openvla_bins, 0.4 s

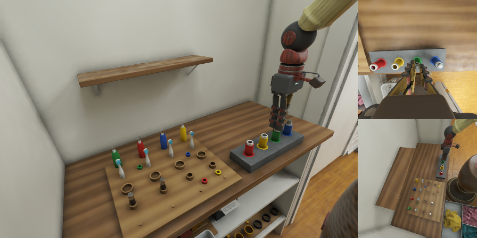R 353 15 610, 8 88 46, 87 -29 41, 11. Base. Camera 432, -7 -88 -47

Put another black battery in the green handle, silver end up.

127 128 128 128 128 128 61 128 128 128
